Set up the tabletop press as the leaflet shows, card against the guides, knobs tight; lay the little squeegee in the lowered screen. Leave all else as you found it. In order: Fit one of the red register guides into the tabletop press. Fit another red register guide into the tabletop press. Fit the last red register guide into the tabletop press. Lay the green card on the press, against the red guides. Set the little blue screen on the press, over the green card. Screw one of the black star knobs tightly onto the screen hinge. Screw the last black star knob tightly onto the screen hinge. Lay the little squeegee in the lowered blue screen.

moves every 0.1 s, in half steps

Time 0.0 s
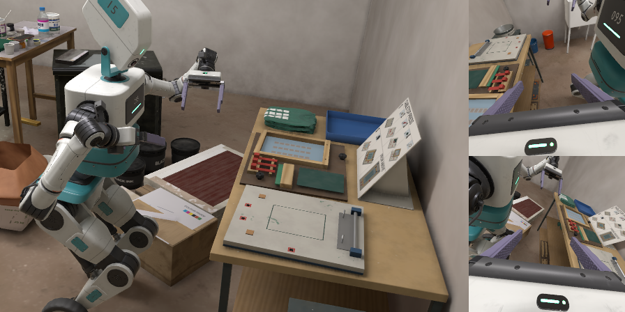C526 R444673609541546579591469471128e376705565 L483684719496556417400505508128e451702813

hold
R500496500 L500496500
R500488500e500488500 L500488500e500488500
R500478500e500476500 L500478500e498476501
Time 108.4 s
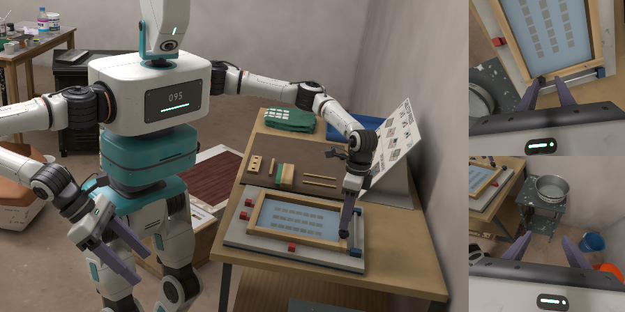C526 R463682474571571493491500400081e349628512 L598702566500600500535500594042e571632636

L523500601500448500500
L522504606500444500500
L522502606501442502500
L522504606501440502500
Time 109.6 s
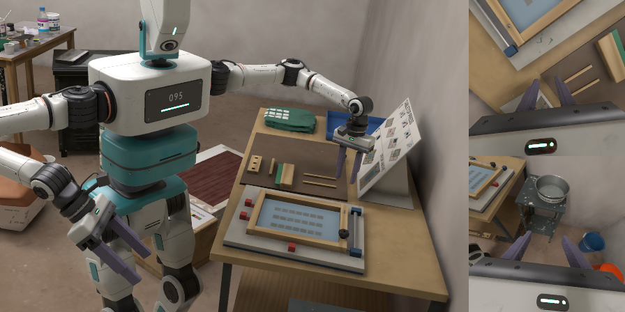C526 R463682474571571493491500400081e349628512 L612704636500600500416501554042e559630689

L524504605500426500500
L524502605500422500500
L522504606501418502500
L522504606500418500500
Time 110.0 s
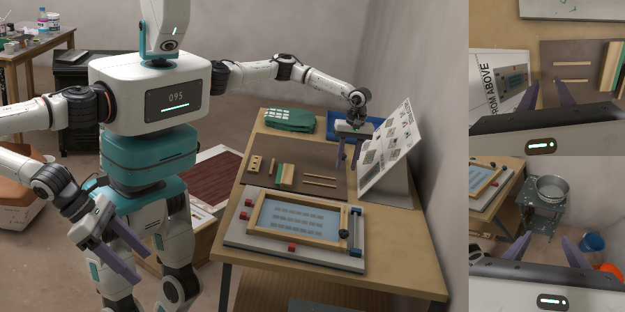C526 R463682474571571493491500400081e349628512 L617705660500600499400500497042e553629698

L522504606502418499500
L522504606502422499500
L524506605502430499500
L522510606500452500500
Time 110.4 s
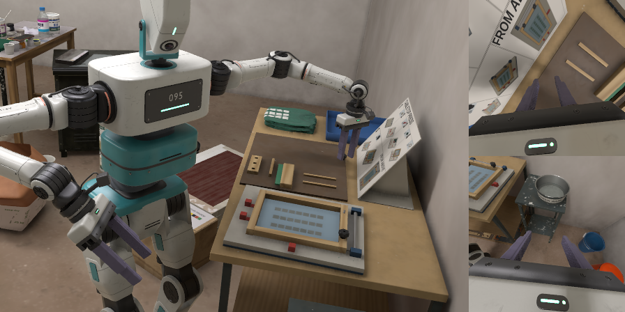C526 R463682474571571493491500400081e349628512 L622706683500600500419500442042e550628701

L524512603500474500500
L522516599502490499500
L520520589
L515530561
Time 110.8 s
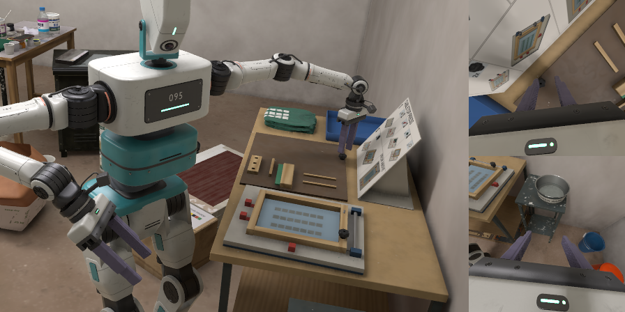C526 R463682474571571493491500400081e349628512 L627709705500600499427499432042e553630697

L509538531
L503526512
hold
hold
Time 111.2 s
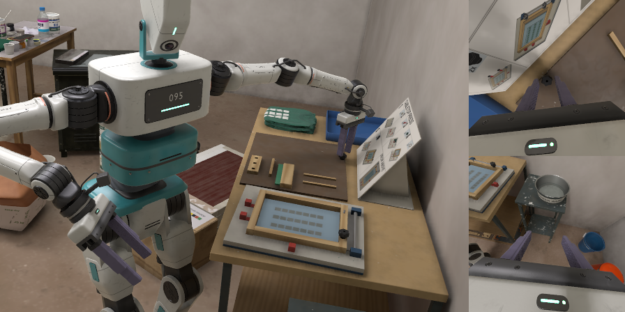C526 R463682474570571493491500400081e349628512 L628714709500600500426500432042e556632694

L501508502
L501516502
L500520500
L500518500500500500460
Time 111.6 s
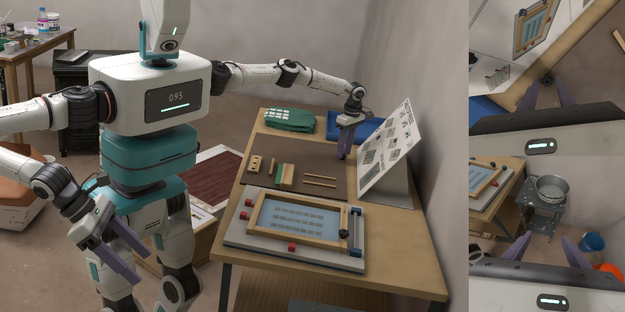C526 R464682474570571493491500400081e349628512 L628717709500600500426500432042e556633693

L500510500500498500460
L500504500500498500460
L500500500500500500500
L500500500500500500471
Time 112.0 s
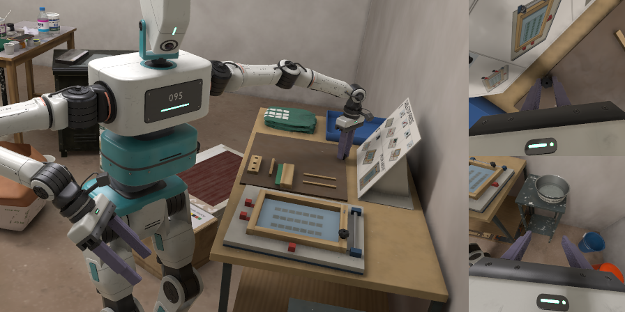C526 R463682474570571493491500400081e349628512 L628719709500600500427500432029e557634693

hold
L500496500
L500478500
L499458498
L498440490500496500500
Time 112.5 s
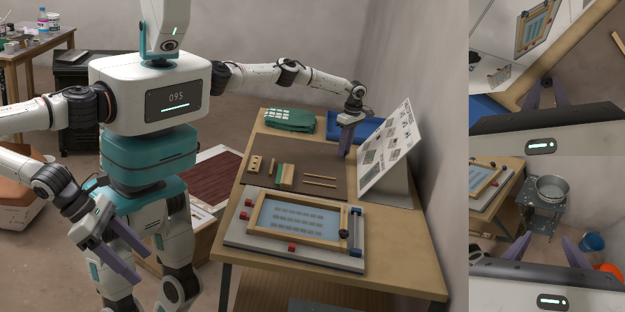C526 R464682474570571493491500400081e349628512 L628714709500600500427500432029e555632694

L494432476500488500500
L488450444500468500500
L482476416500452500500
L481492402499444503500
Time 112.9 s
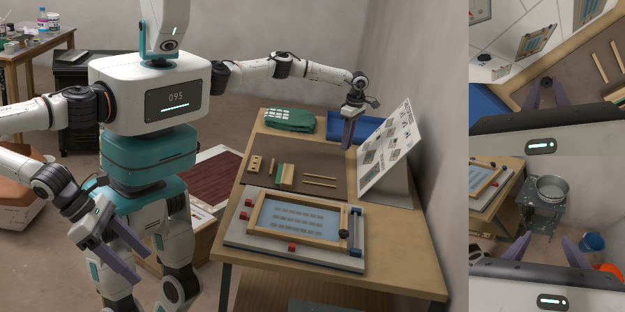C526 R463682474570571493491500400081e349628512 L626703698501600501444501417029e550628701

L478498396498440501500
L478500396498438501500
L479498398498438501500
L479498398498438501500
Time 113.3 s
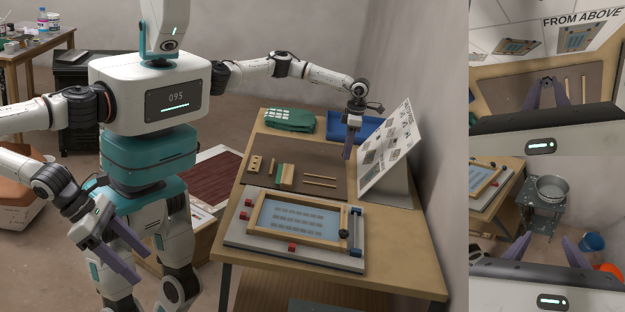C526 R463682474570571493491500400081e349628512 L621703675500600500486500401029e551628700

L479500398500438500500
L479500398500440500500
L479500398498440501500
L479500398498440501500
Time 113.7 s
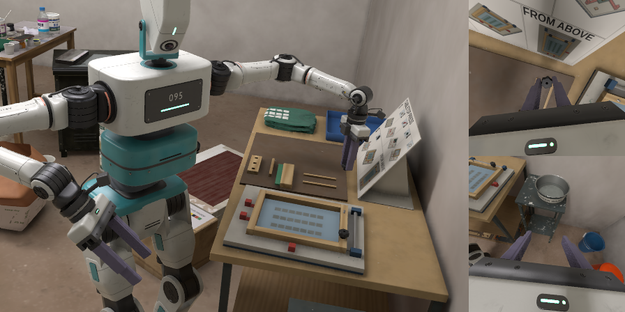C526 R463682474570571493491500400081e349628512 L617702652500600500532500405029e555629695

L481498397500442500500
L481498397500442500500e531508455
L479498398498440501500e529506451
L480498400498438501500e531506444
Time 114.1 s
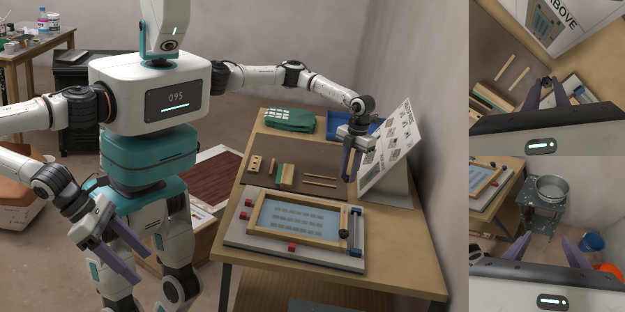C526 R464682474570571493491500400081e349628512 L612702630500600500570500428029e562632685

L480500400500438500500
L480500400500438500500
L479498398498440501500
L480498400498442501500
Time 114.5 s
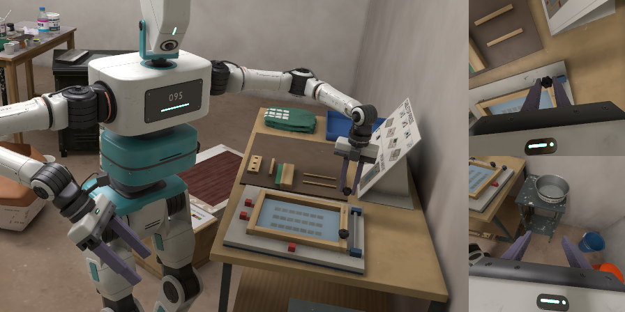C526 R463682474570571493491500400081e349628512 L608702607500600500595500467029e568634671

L483498407499444498500
L486498426499456498500
L488498446500470500500
L495500472500484500500
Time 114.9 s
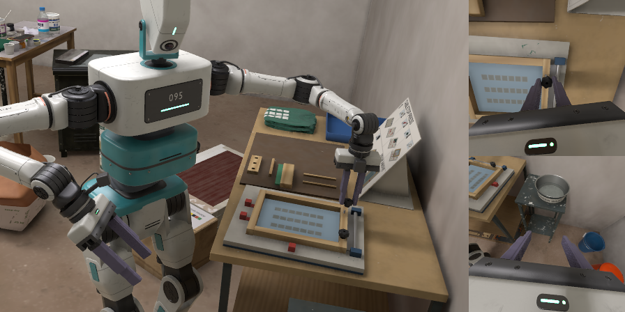C526 R463682474570571493491500400081e349628512 L604701590500600500600500500029e570635657

L499500492500494500500
hold
hold
hold
